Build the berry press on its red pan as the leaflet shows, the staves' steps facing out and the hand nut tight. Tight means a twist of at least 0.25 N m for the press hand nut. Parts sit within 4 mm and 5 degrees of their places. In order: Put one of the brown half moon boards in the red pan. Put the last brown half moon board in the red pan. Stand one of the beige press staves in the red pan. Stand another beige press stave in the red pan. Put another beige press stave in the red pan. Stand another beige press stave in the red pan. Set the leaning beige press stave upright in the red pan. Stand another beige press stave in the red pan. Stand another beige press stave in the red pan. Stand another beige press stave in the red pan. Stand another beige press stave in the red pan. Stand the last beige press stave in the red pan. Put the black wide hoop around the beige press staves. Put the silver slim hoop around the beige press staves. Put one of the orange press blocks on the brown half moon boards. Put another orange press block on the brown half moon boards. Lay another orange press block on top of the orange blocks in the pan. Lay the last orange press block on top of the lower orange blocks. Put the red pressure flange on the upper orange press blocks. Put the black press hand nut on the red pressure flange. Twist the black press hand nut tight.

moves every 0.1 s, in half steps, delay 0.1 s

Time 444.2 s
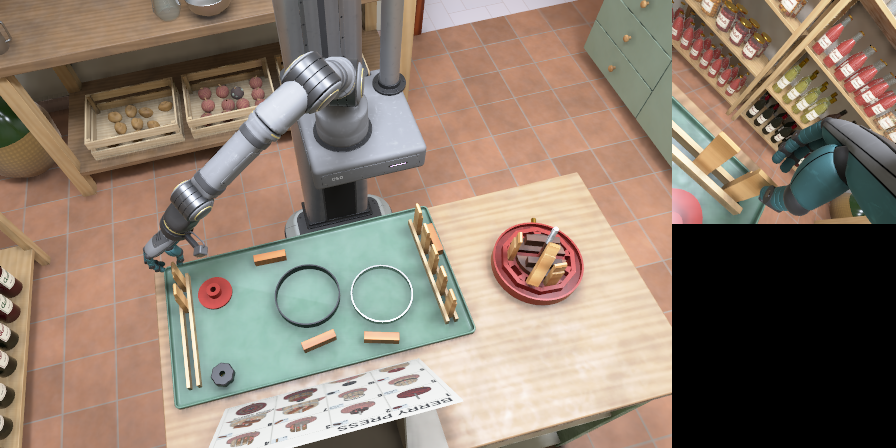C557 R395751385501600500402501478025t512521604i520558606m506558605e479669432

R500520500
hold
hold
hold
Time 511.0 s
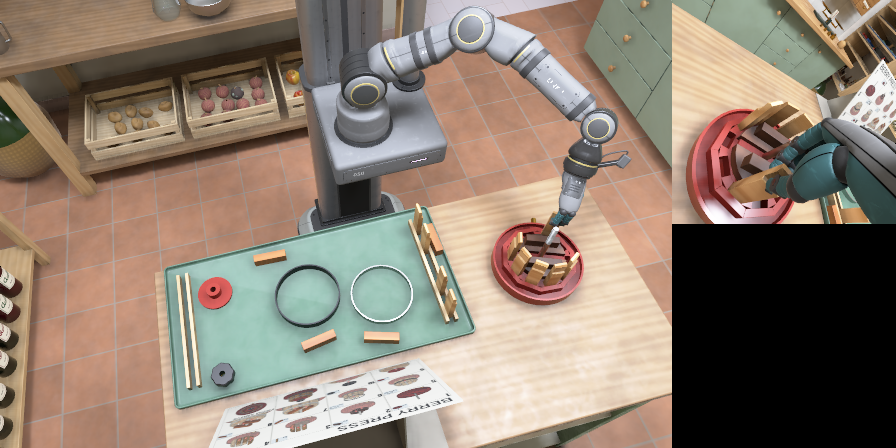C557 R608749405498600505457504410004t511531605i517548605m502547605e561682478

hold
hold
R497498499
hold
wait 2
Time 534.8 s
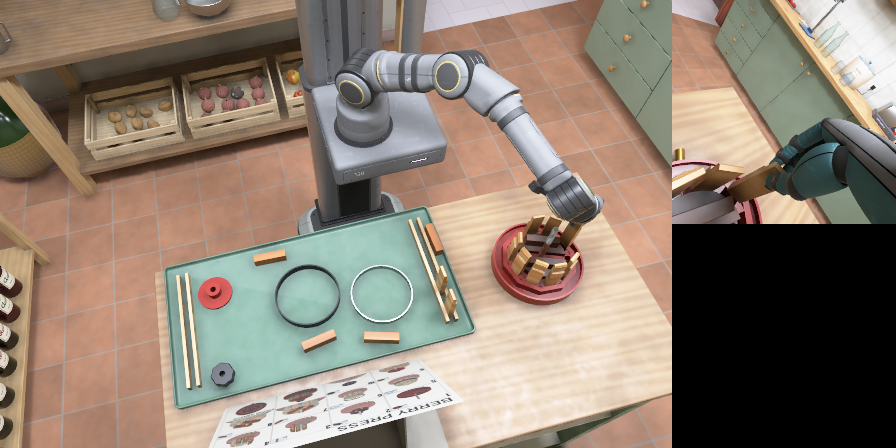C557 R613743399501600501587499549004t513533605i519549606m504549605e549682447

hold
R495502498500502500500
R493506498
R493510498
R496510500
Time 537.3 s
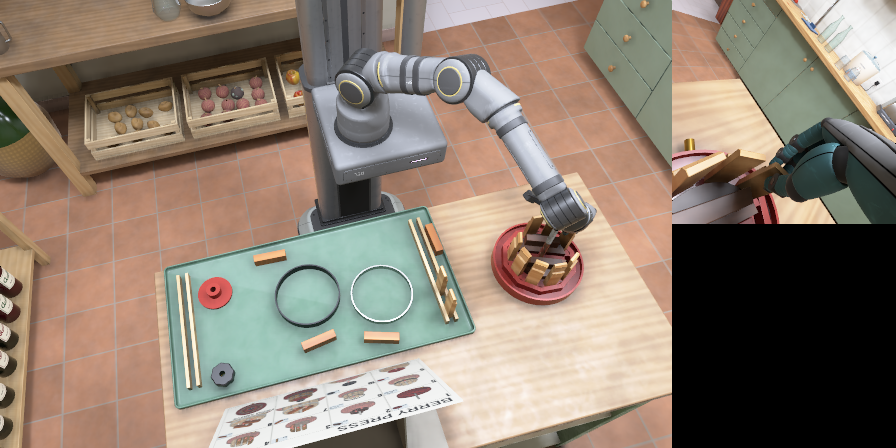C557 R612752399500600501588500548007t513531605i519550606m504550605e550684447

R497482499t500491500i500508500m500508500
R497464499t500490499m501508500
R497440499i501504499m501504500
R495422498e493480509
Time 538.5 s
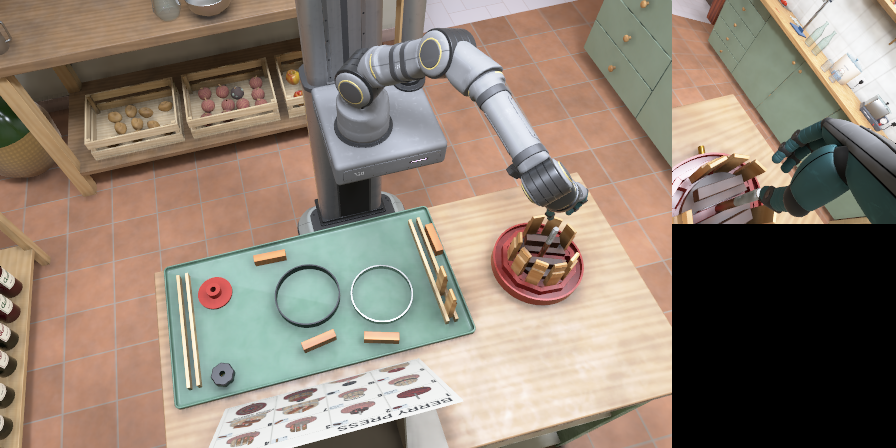C557 R595726394500600501591500542026t513520604i520558606m505558605e541670450

R370516462500514500500
R371526459500514500500
R374538462501514502500
R376546462499512503500
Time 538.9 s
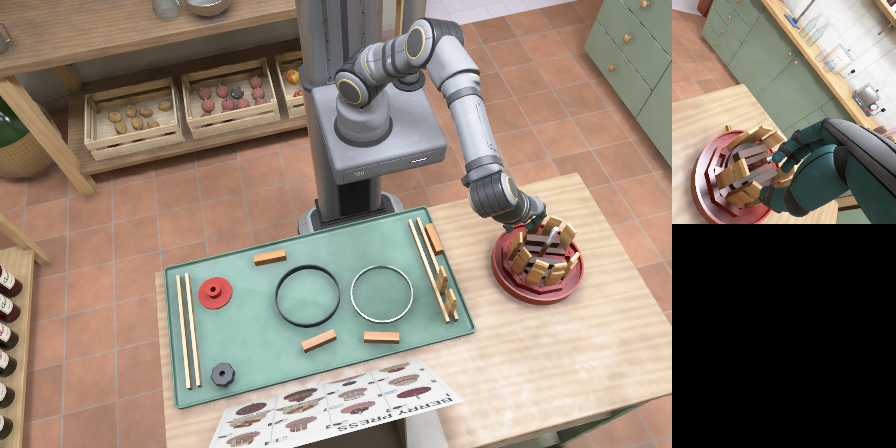C557 R574728387501600500594499535026t513520604i520558606m505558605e535665450

R381554464499512503500
R384560465498512501500e483516466
R392566469500512500500
R403570471500510500500
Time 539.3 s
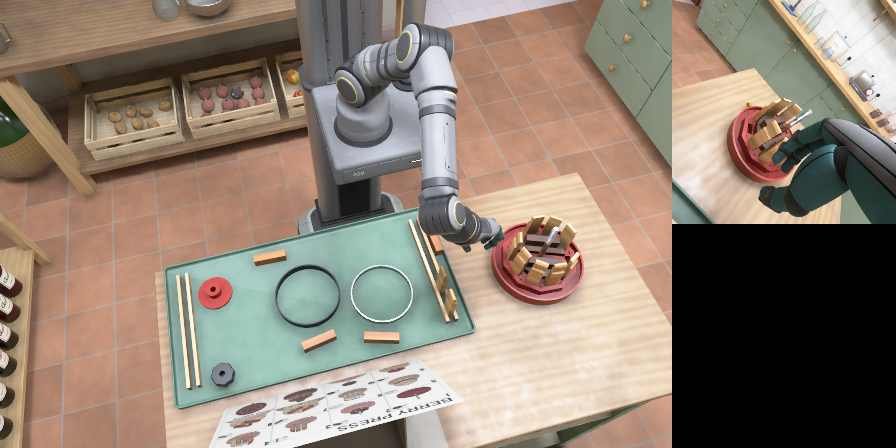C557 R555736381500600500596500528026t513520604i520558606m505558605e530666445

R432572479
R459572488
R483564496
R495554498500502500500
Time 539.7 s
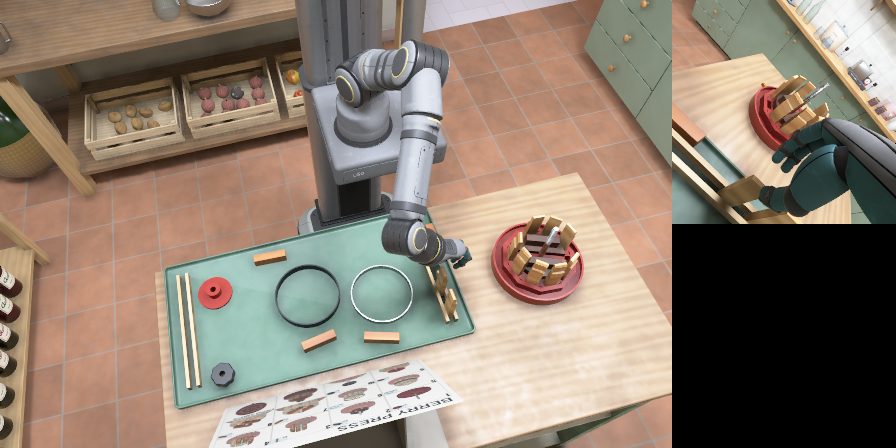C557 R542748377500600500597500524026t513520604i520558606m505558605e528671439

R497534499
hold
hold
hold
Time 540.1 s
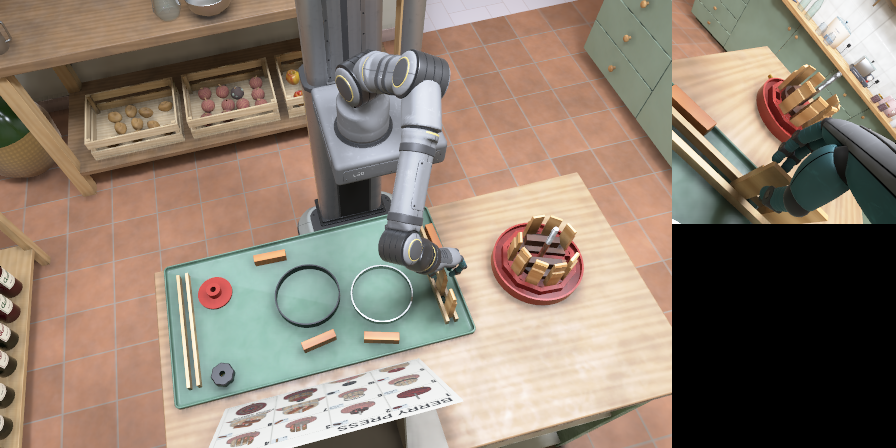C557 R541755377500600500597500523026t513520604i520558606m505558605e528673437

hold
R500500500
hold
R500502500
hold
R500500500
hold
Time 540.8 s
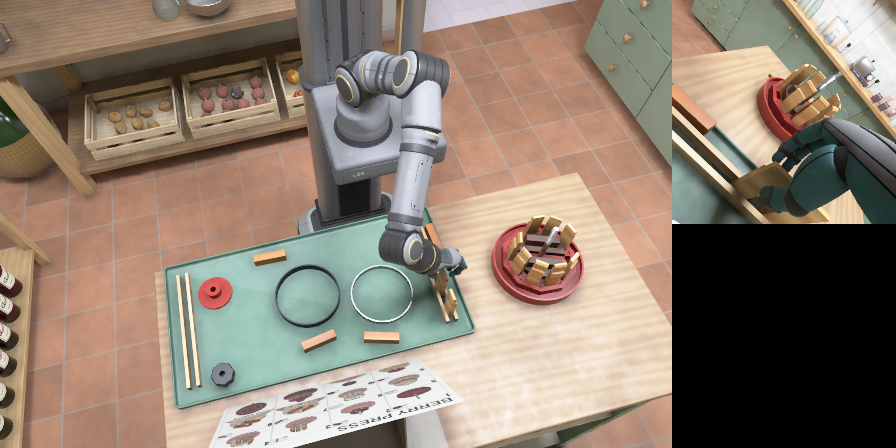C557 R541755377500600500597500523026t513520604i520558606m505558605e529673437

hold
Rt500504501i499497500m498496501
Rt500505501
Rt500506500i499497500m499495500
Rt501507499i499497500m500494498
Rt501508499i500497500m500494498
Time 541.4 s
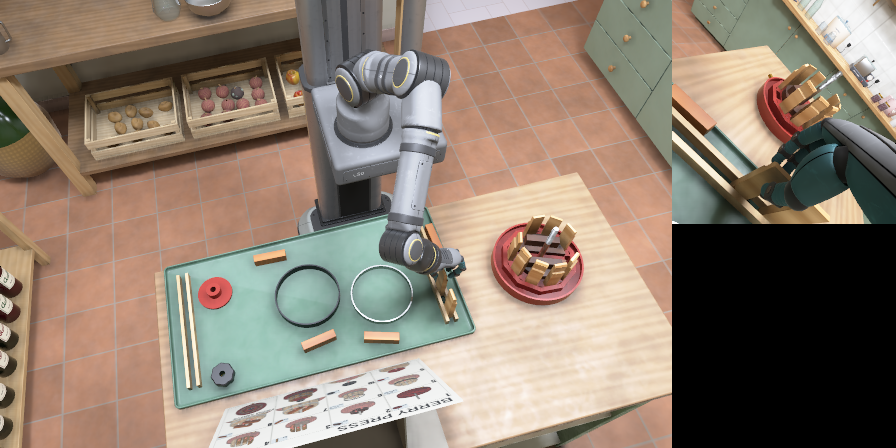C557 R542755377500600500597500523018t513525605i519556606m503554606e529673437

Rt501507499i500496500m500495498
Rt501507499i500496500m500495499
Rt501507499i499495499m501495499
Rt500507499i499495499
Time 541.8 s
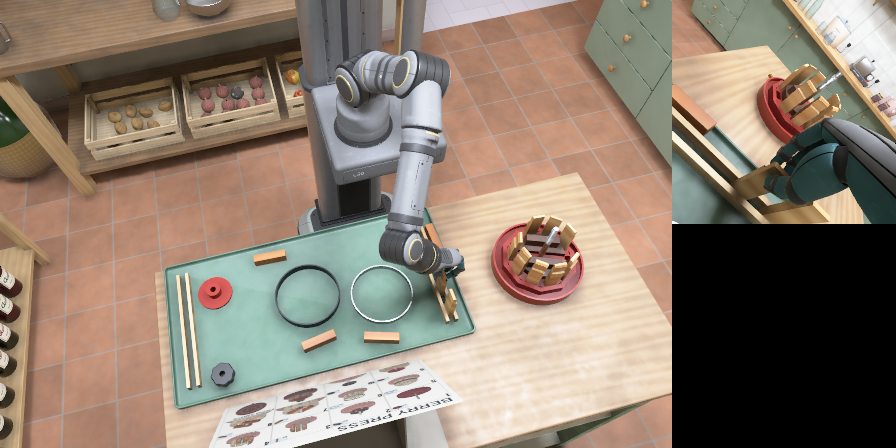C557 R542755377500600500597500523006t514532604i519551606m503549604e529673437

Rt499509498i499494498
Rt499511497i500494498
Rt499512496
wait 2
R500484500
R500466500
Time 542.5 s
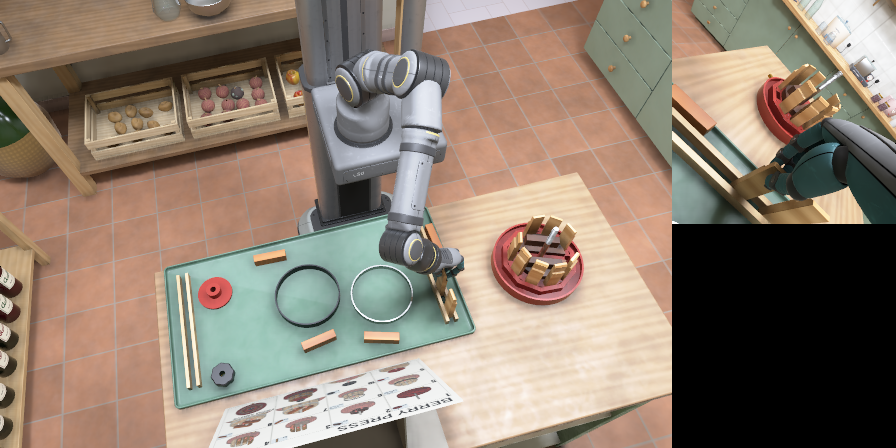C557 R542755377500600500597500523004t513533605i518549605m504549605e529673437

R500444500e500480517
R498432501
R498432501
R497442499
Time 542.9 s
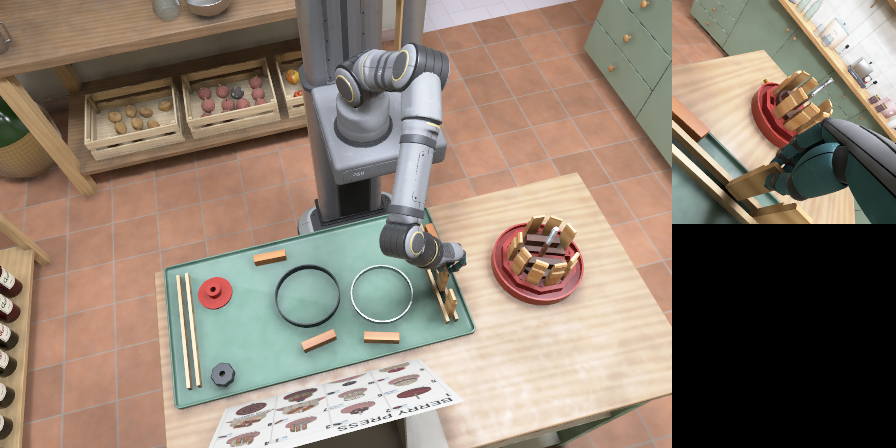C557 R542748377500600500597500523004t513533605i518549605m504549605e528670439

R499460498
hold
R500492500
hold
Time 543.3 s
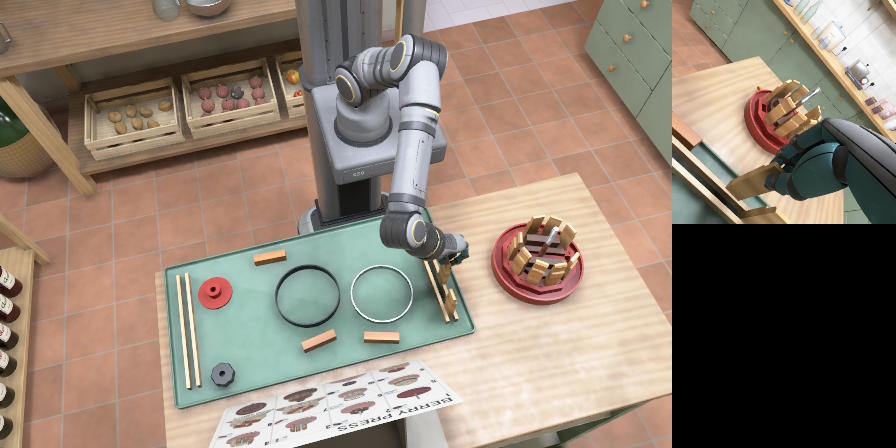C557 R542740377500600500597500523004t513533605i518549605m504549605e527668441

hold
B500501500
B500510500
B500524500
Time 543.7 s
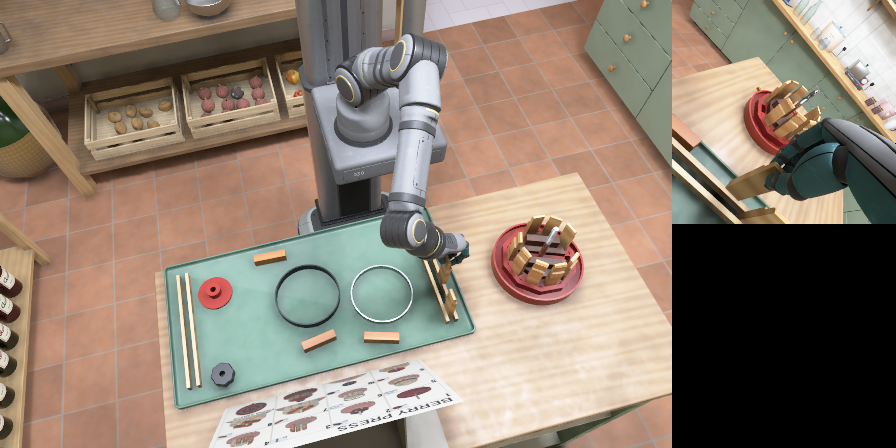C557 R542740377500600500597500523004t513533605i518549605m504549605e527668441

B500537501
B500542501
B500536501
B500521500
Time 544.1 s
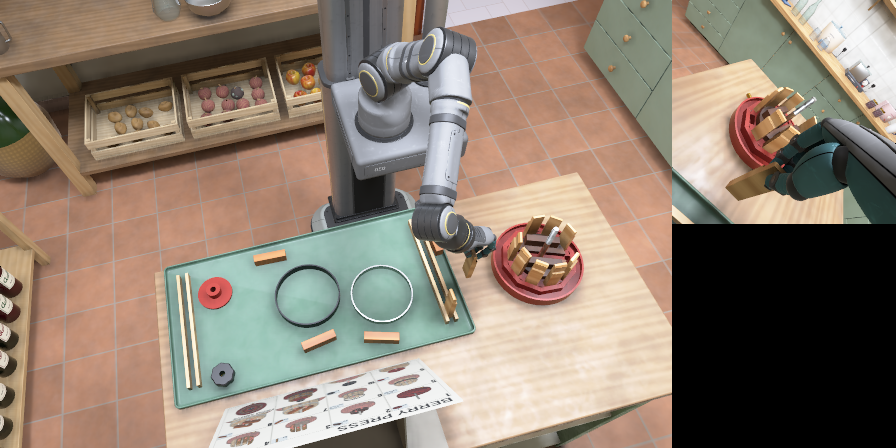C557 R558740381500600500597500523004t513533605i518549605m504549605e540668444

R491498499500500500500
hold
hold
hold
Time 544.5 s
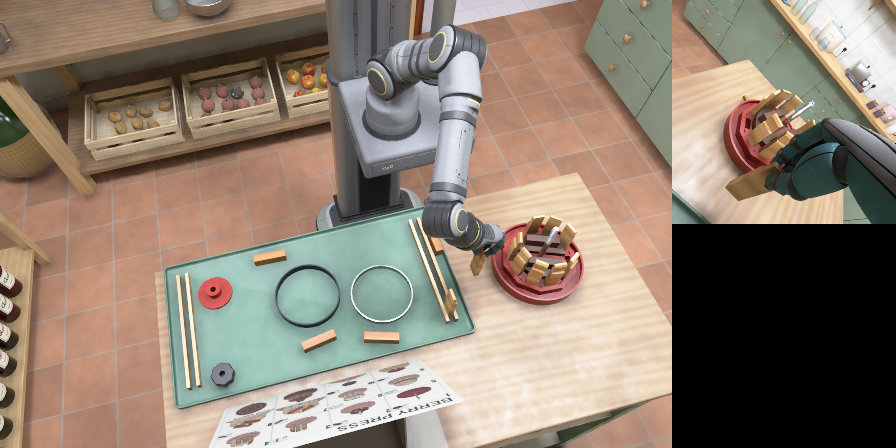C557 R560740382500600500597500523004t513533605i518549605m504549605e546668445

hold
hold
R500496500
R504482500
R516462502500502500500
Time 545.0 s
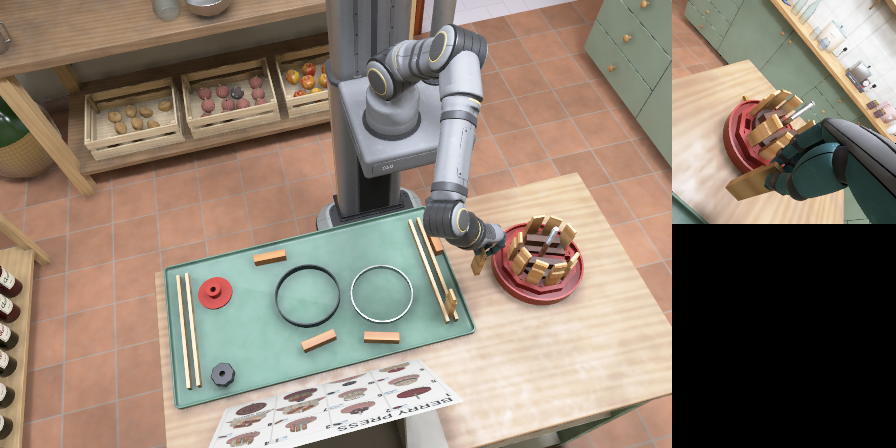C557 R560740382500600500597500523004t513533605i518549605m504549605e546668446

R536434505500508500500
R559414508500512500500
R579402510498514501500
R593398514498516501500
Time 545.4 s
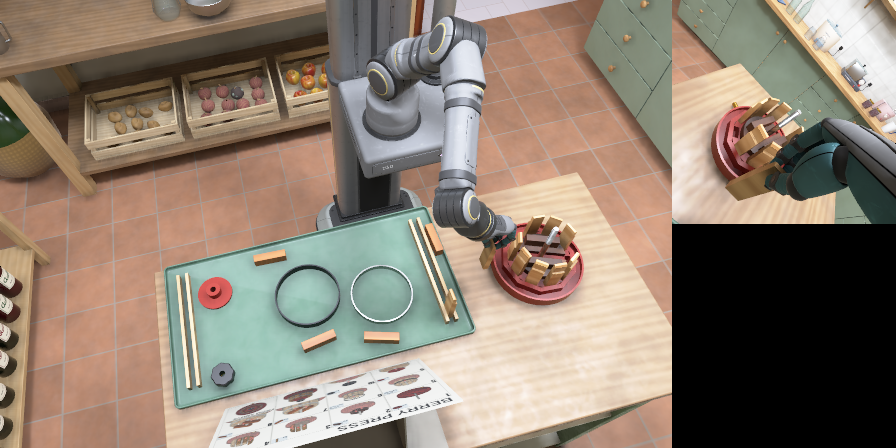C557 R565731382500600500598500520004t513533605i518549605m504549605e545664449

R602402515497518499500e515480544
R609408516499520498500
R618418517499522498500
R624428517499524498500
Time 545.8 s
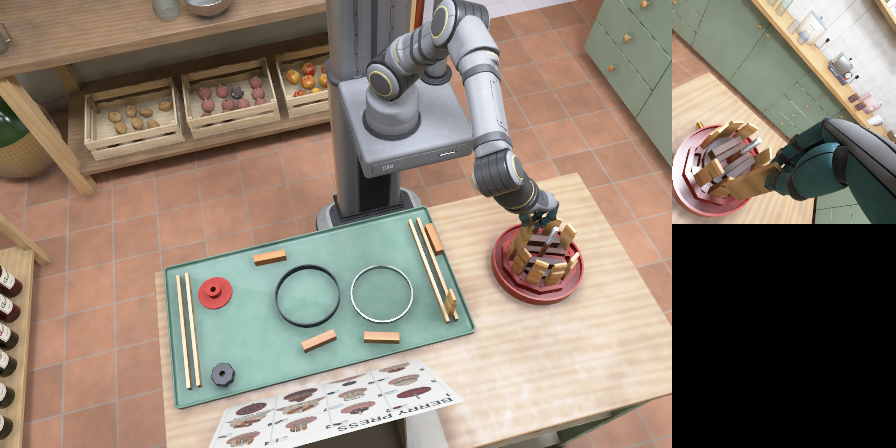C557 R581715385499600499599501510004t513533605i518549605m504549605e547661457

R629444519497524499500
R631464518497524499500
R613510517497522499500e543518518
R589556513497516499500
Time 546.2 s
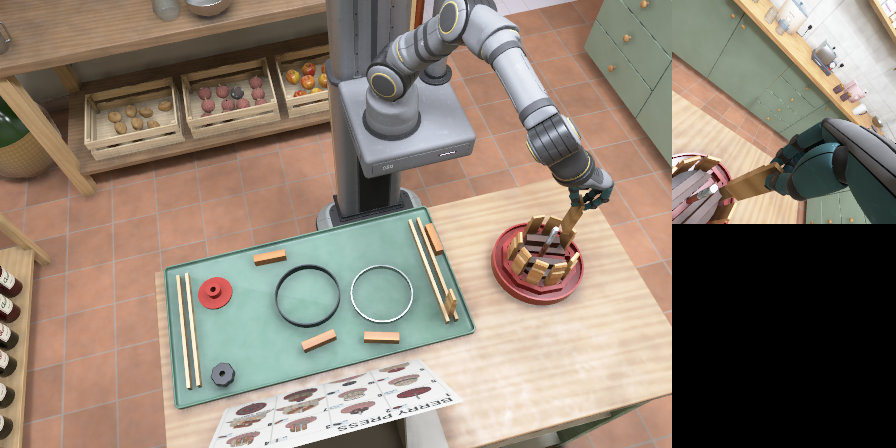C557 R602705388499600498600501497004t513533605i518549605m504549605e552661460

R557592508499510498500
R532608505499506498500
R515612501
R507610502500502500500
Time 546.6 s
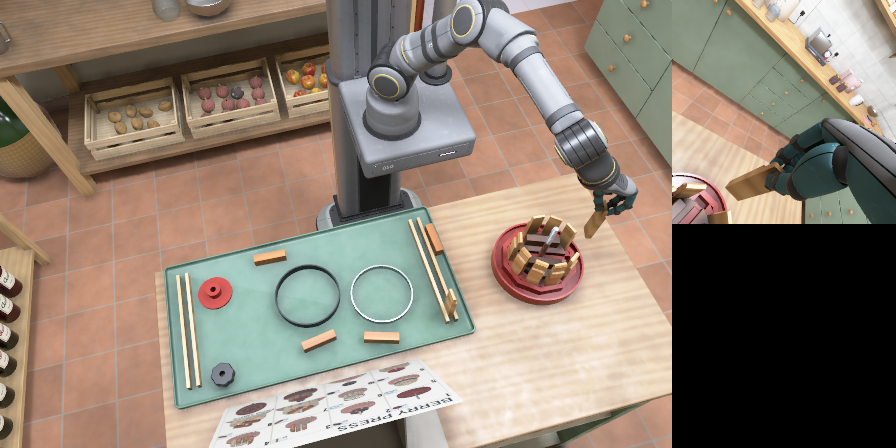C557 R614717389499600498599501489004t513533605i518549605m504549605e558664462

R502606499
R498600501e520522490
R496584500e518520491
R494564500e515516494
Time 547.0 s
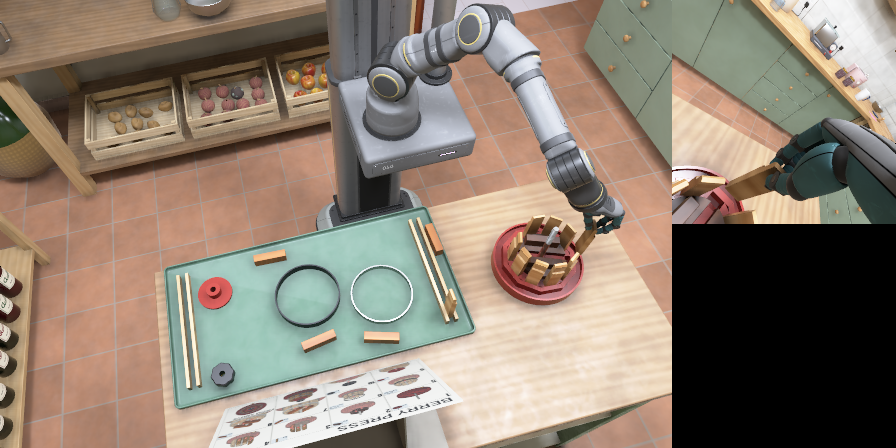C557 R616735390499600498599501488004t513533605i518549605m504549605e561668460

R494538500
hold
hold
R497500499
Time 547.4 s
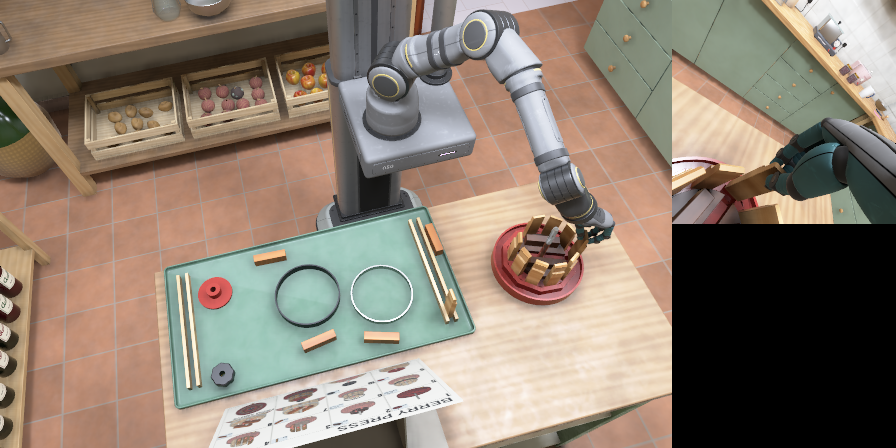C557 R615743390499600498599501488004t513533605i518549605m504549605e563670459

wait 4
R497498499
hold
hold
R496500500499500498500
R496502500497498499500
R496504500
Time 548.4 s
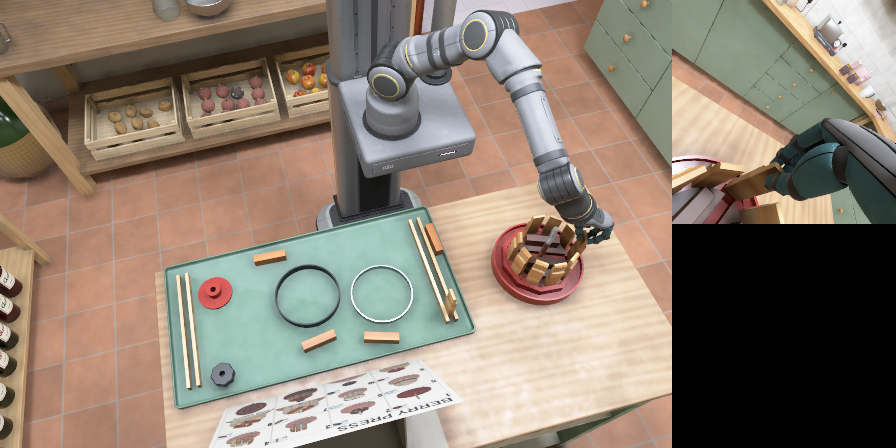C557 R615744390499600498599501488004t513533605i518549605m504549605e562670459

R496506500499498498500
R496510500499498498500
R496510500
R497508499
